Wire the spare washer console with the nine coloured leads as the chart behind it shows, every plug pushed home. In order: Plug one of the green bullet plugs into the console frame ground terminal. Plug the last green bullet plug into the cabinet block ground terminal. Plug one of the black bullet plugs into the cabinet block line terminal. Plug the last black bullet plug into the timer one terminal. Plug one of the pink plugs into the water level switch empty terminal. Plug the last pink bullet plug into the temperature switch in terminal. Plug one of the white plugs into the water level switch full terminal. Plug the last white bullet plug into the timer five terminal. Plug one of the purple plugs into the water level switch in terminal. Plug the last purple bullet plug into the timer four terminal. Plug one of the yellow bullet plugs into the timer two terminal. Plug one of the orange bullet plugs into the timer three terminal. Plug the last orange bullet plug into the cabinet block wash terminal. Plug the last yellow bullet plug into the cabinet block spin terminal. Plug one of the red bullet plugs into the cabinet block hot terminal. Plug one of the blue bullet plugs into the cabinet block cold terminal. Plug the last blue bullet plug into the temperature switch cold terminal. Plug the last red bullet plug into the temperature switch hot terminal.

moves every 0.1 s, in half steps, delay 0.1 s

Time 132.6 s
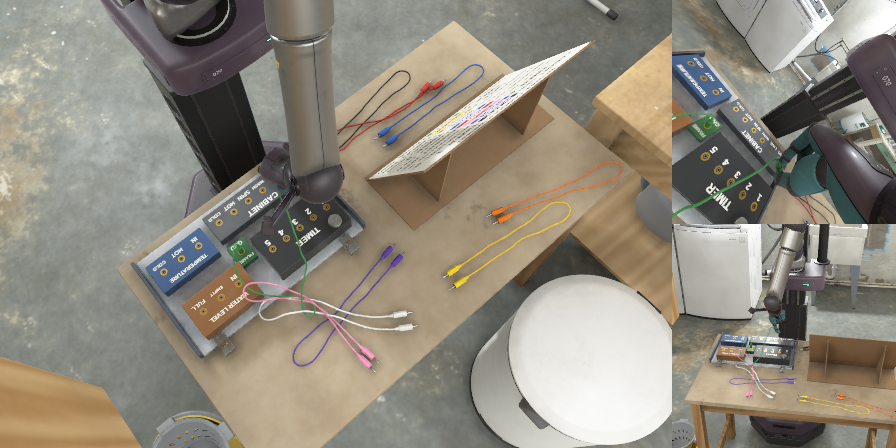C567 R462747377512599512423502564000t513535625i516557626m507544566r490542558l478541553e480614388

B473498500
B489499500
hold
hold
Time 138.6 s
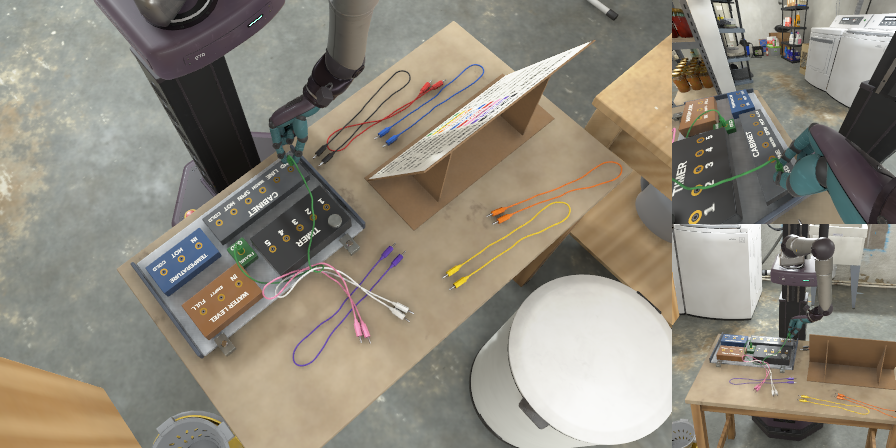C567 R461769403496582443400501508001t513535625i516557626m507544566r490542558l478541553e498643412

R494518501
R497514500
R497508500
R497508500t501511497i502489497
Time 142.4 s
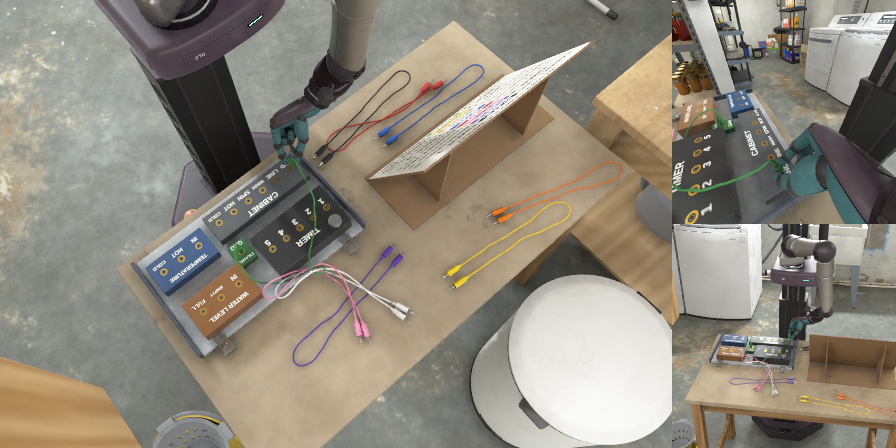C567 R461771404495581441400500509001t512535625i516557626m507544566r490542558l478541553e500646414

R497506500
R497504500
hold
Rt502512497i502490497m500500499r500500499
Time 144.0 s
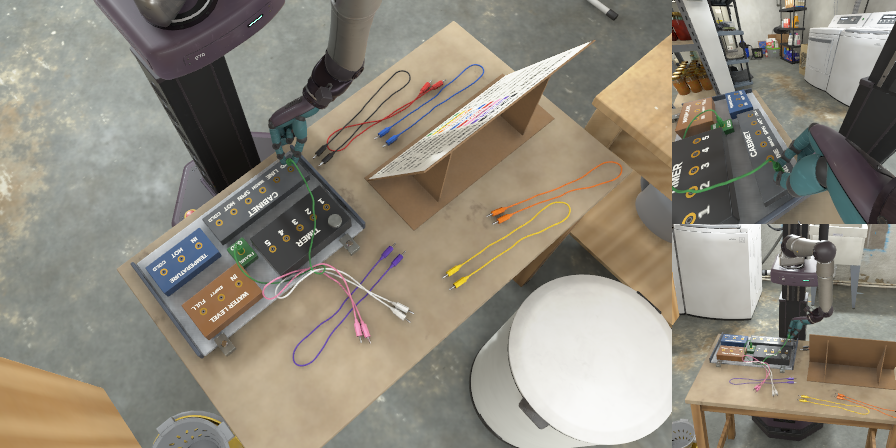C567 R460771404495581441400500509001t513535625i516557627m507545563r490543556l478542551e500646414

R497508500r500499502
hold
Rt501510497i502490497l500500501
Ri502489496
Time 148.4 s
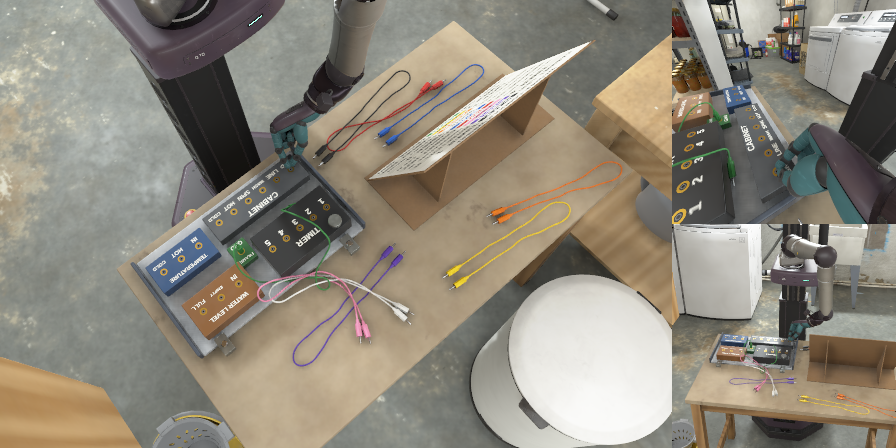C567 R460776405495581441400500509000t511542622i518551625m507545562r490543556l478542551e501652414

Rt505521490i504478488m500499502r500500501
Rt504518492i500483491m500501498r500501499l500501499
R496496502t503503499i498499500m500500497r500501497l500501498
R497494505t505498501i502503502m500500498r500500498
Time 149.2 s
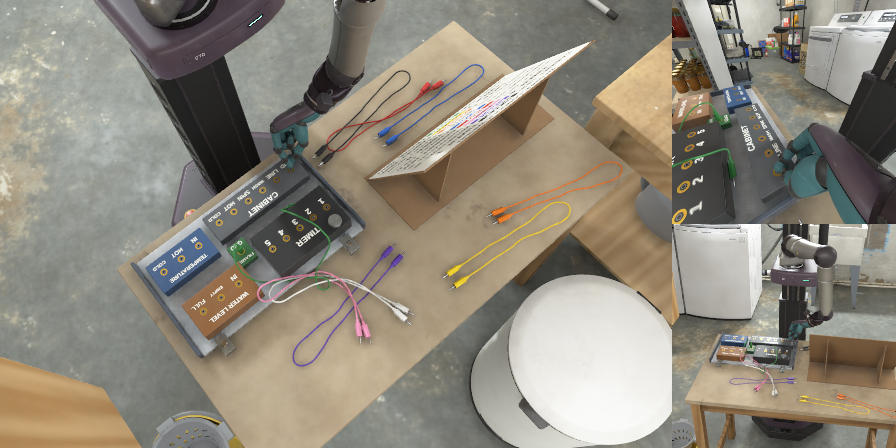C567 R460776404495581441400500509000t511542620i520552624m506544568r490541560l479540554e501652414

Rt501491502i499509501m500500505r500500502
Ri498502500r500500502l500500502
Rt502500501i499499499
Ri498499499r500500502
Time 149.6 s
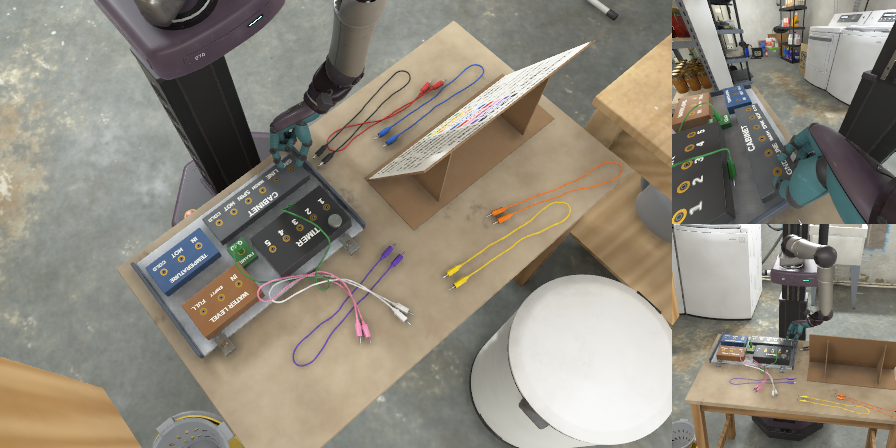C567 R460776404495581441400500509012t513528623i517566627m506544574r490540564l478539557e501652414

Rr500500502l501500502
Rt501501501
Ri499500500
Rl500500501
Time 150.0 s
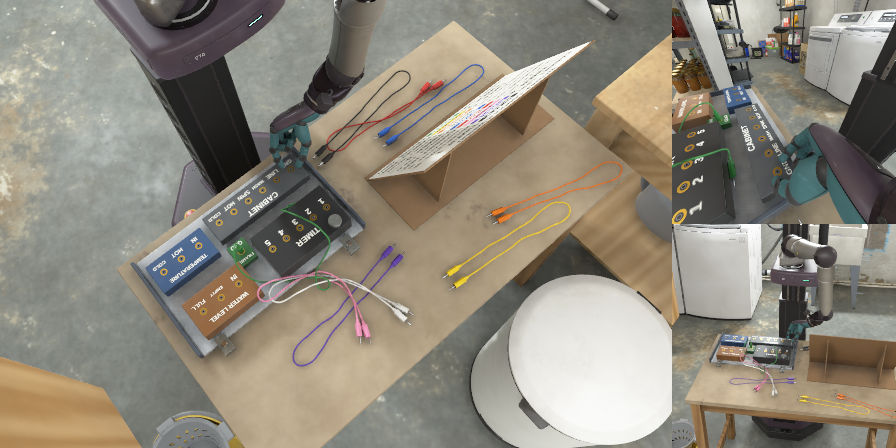C567 R460776404495581441400500509011t514529624i516565626m506544574r490540566l479539559e501652414

hold
Rt500501500
R497486505
R498470513
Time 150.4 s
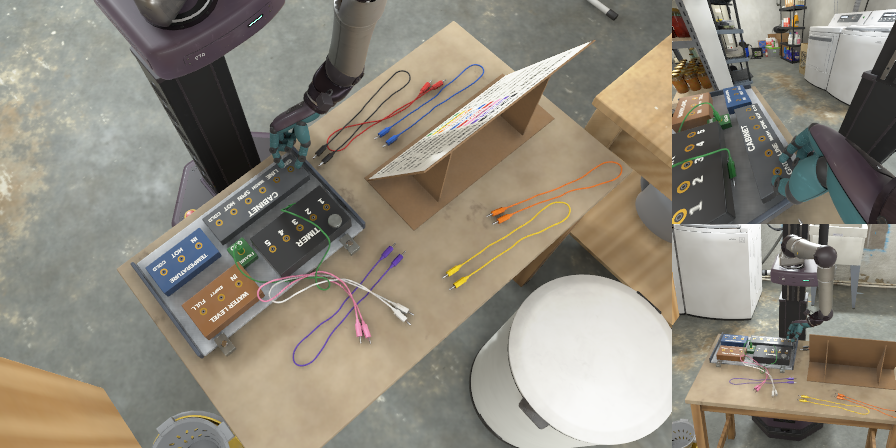C567 R460776404495581441400500509010t514530624i515565626m506544574r490540566l479539560e501652414

R499446519
R499426522
R503412517503496500500
R505408511507494500500
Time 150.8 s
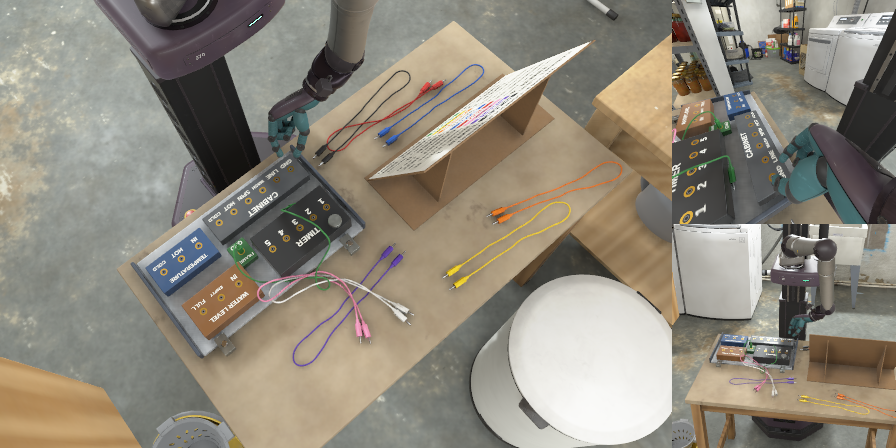C567 R460766408495581441400501509010t514530624i515565626m506544574r490540566l479539560e499644415

R506426502514484500500
R503452495524476500500
R503474492530470502500t501500500
R504486491533466501500
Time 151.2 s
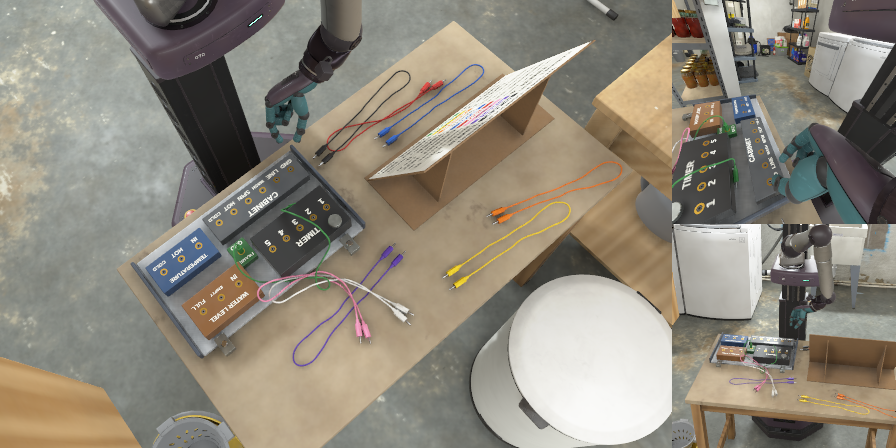C567 R462755408501586449400500499010t514530624i515565626m506544574r490540566l479539560e493630413

R506492492533464502500
R506494492533462502500
R506496492532462500500
R506498492532462500500
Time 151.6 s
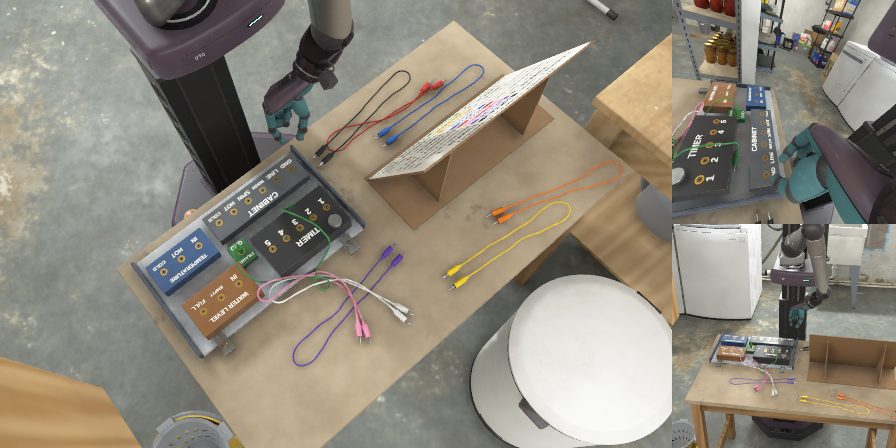C567 R463754407508594468402501478009t515530624i515565626m506544574r490540566l479539560e486623408

R506498492530462499500
R506498492529460501500
R507500490527460500500
R509500491527458500500
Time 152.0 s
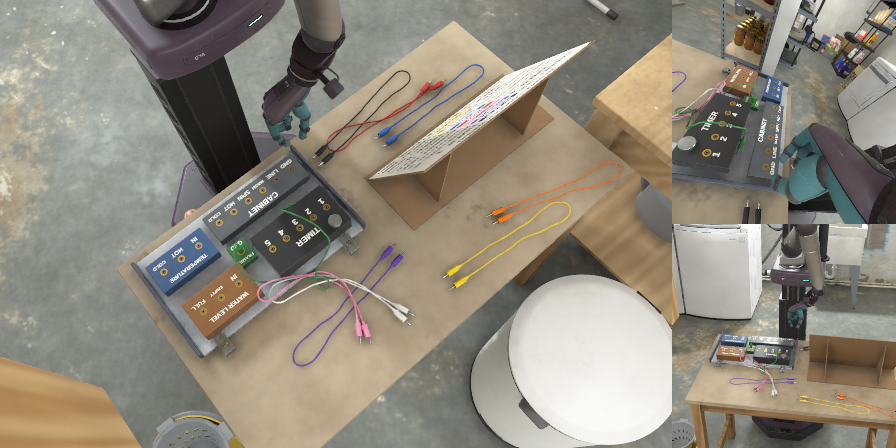C567 R465754407513598488410506457009t515530624i515565626m506544574r490540566l479539560e480619403

R507500490527458500500
R507500490526458499500
R509502491526458499500
R507502493524458497500e469484485
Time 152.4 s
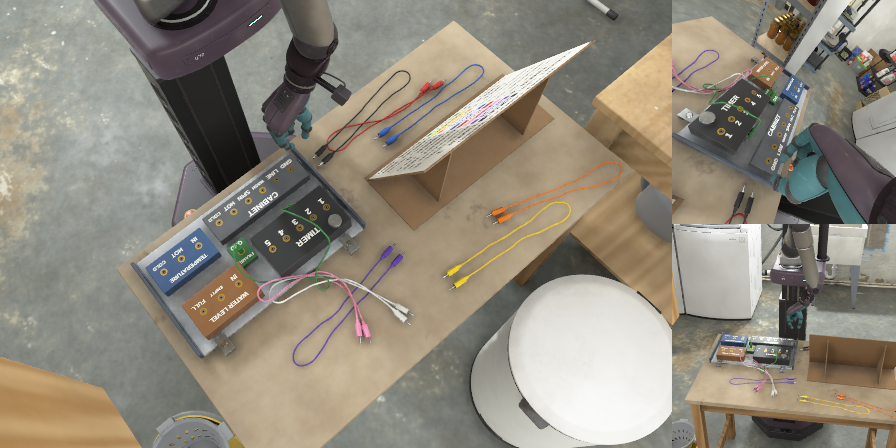C567 R467754406514599507423515438009t515530624i515565626m506544574r490540566l479539560e474616399

R506502492524456497500e469484485
R506500492522456496500
R507502490522456496500
R507502490521456495500
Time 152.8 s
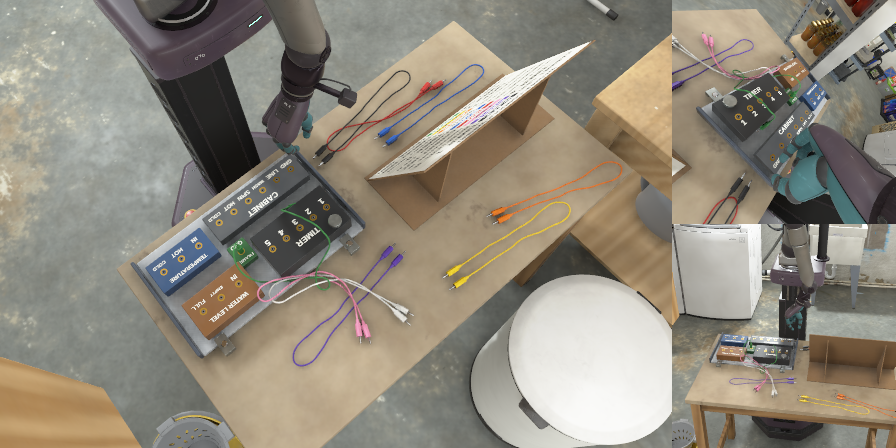C567 R468755405511597524441526424009t515530624i515565626m506544574r490540566l479539560e469613396

R507502490521456495500
R507502490518454496500
R507502490518454496500
R506502492516454494500
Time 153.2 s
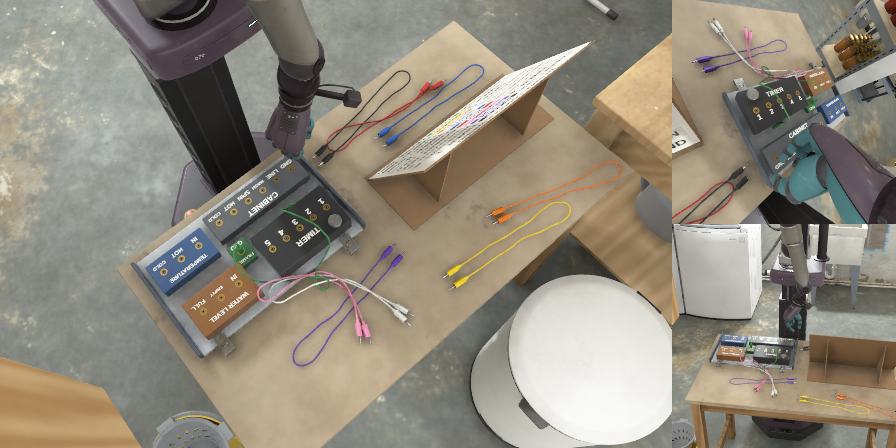C567 R470755404505593537463536415009t515530624i515565626m506544574r490540566l479539560e464612393

R506502492516454494500
R506502492515454493500
R505502489516454492500
R505502489514454490500
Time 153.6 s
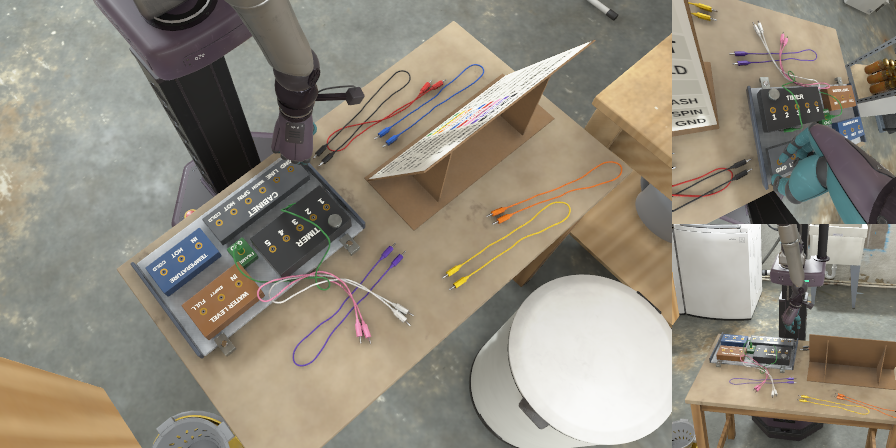C567 R471756403497589546488545412009t515530624i515565626m506544574r490540566l479539560e460611390

R505500489511454491500
R505500489511454491500
R504502491511452491500
R504502488510452490500
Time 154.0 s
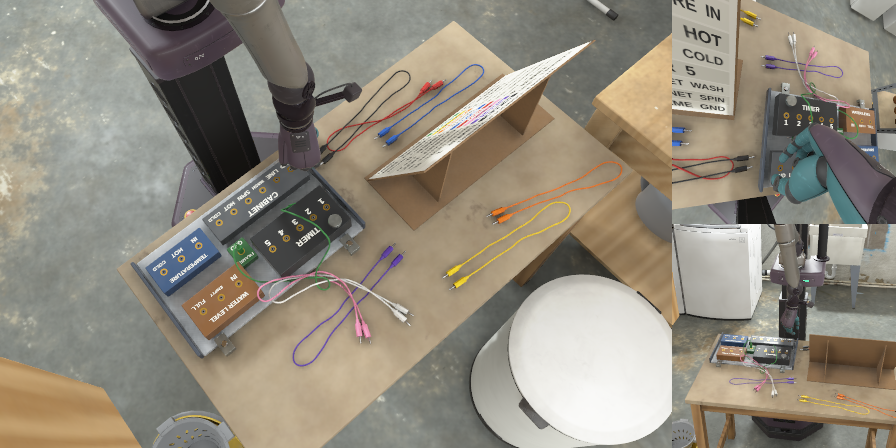C567 R472756401488585551514552416009t515530624i515565626m506544574r490540566l479539560e458611388

R504502488508452489500
R504502488508454489500
R501502488508454489500
R501500488506454487500
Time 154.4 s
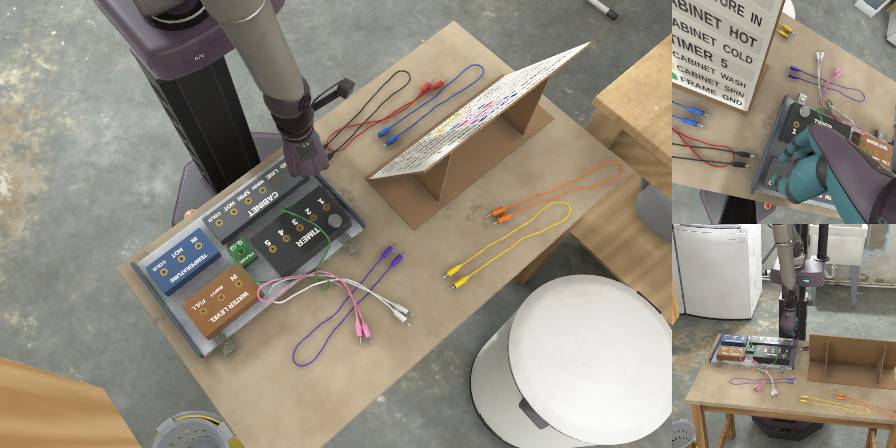C567 R472756399479584550539555426009t515530624i515565626m506544574r490540566l479539560e457611387

R500500486506452487500
R500500486505452486500
R500502486505452486500
R500502486503454485500
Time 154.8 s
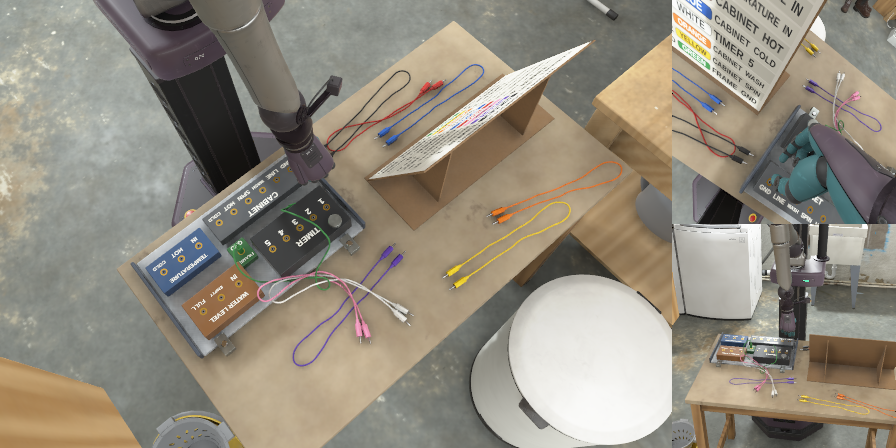C567 R472757397471584546562553442009t515530624i515565626m506544574r490540566l479539560e455612386

R498502486503454485500
R497500483502454484500
R496500482502454484500
R496500482501454481500
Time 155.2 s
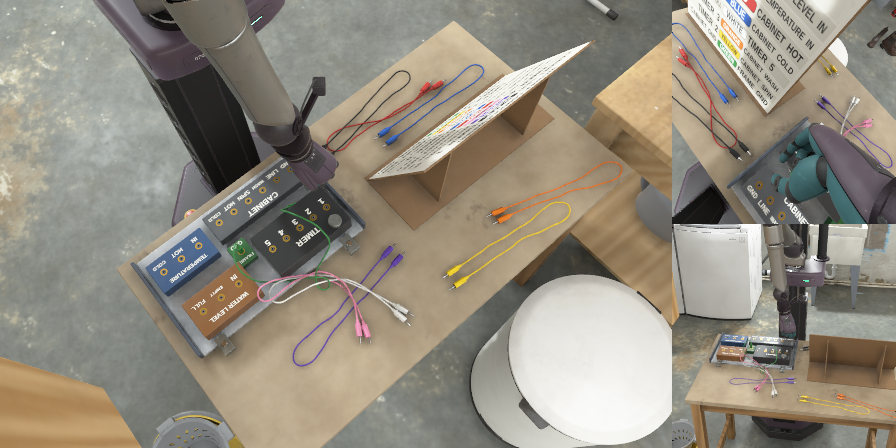C567 R472757394467586539580548463009t515530624i515565626m506544574r490540566l479539560e449614381

R496502482501454481500
R494502481499454480500e460514474
R492502480498454482500e463514476
R493502478497456480500e459514476
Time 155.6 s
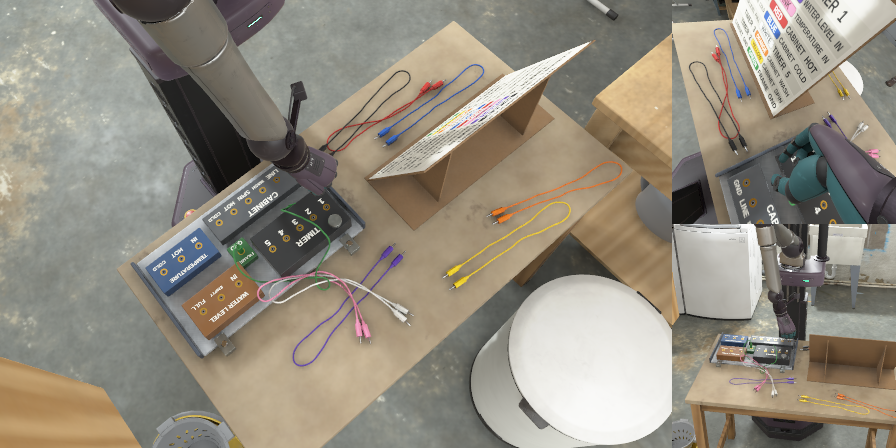C567 R472758390466589530591539486009t515530624i515565626m506544574r490540566l479539560e442616376

R491500479497456480500
R490502476495456479500
R487502476496456478500
R486502475496456478500
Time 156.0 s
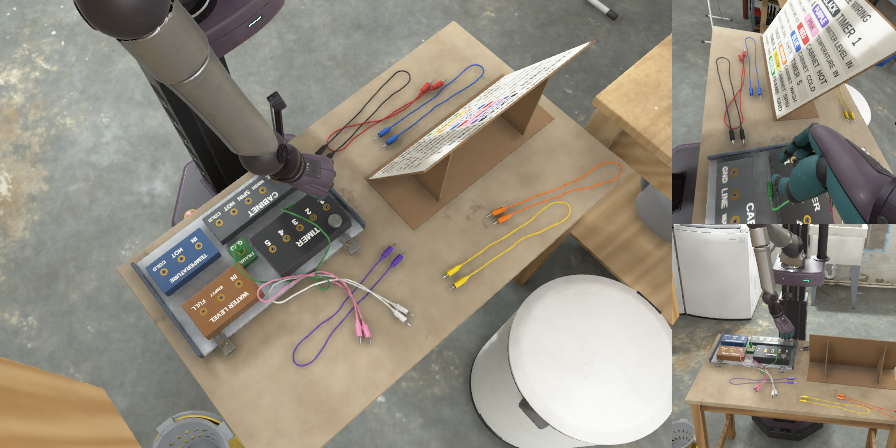C567 R471758386470593520595528510009t515530624i515565626m506544574r490540566l479539560e435618372

R484502471495456477500
R481502472493458478500
R478502469493458475500
R476502468493458475500
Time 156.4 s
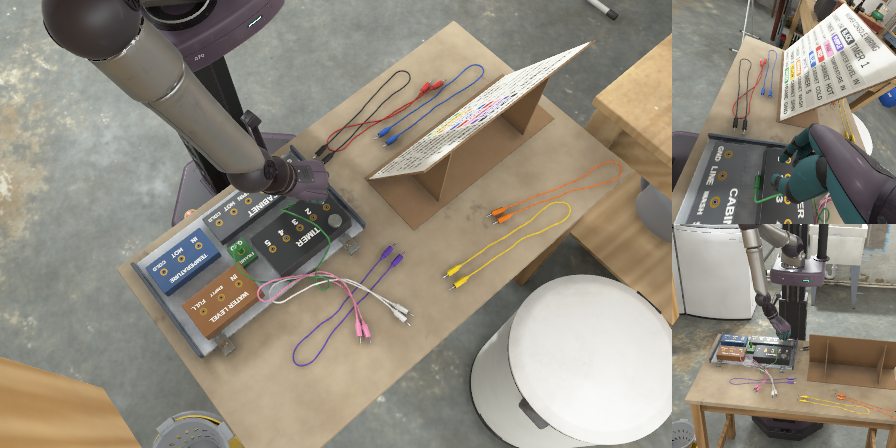C567 R469759380479597510593516534009t515530624i515565626m506544574r490540566l479539560e426622369

R472504468491458474500
R470504466491460474500e442524488
R469504468492464477500
R471504472494472481500
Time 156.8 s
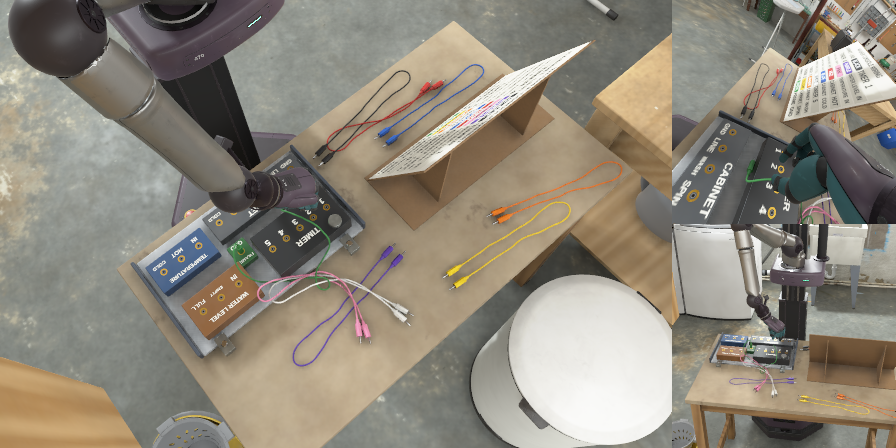C567 R465759374493600502584505555009t515530624i515565626m506544574r490540566l479539560e416625366

R479502481496482488500
hold
hold
hold
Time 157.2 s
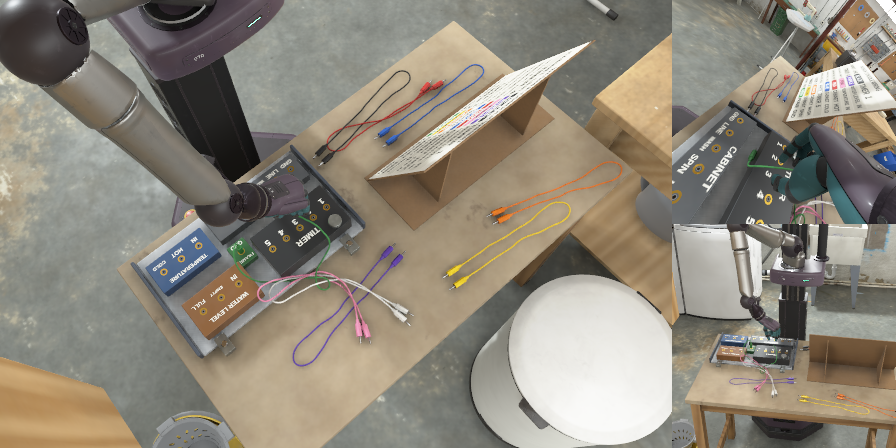C567 R462760371500600499578501563009t515530624i515565626m506544574r490540566l479539560e410628365

hold
hold
hold
R500500503
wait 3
R500506510501490498500
R500514517501480498500
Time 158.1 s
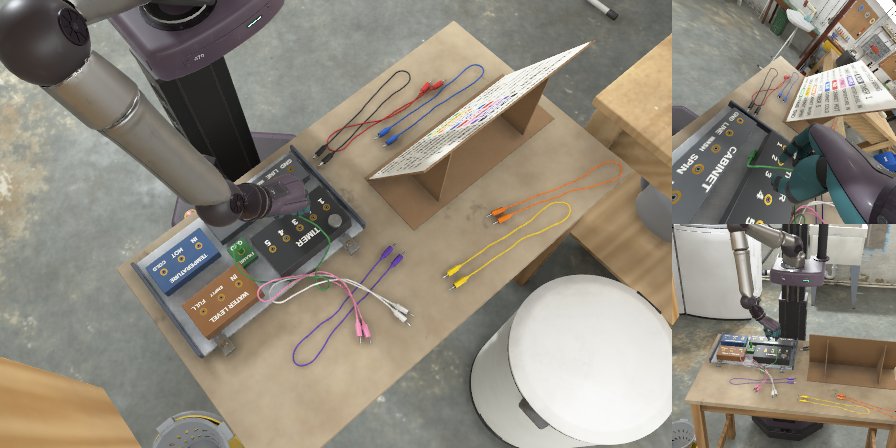C567 R462760371499600500577501563009t515530624i515565626m506544574r490540566l479539560e410628365

R499522522501472498500
R500526517500472500500
R501534513500480500500
R500538507
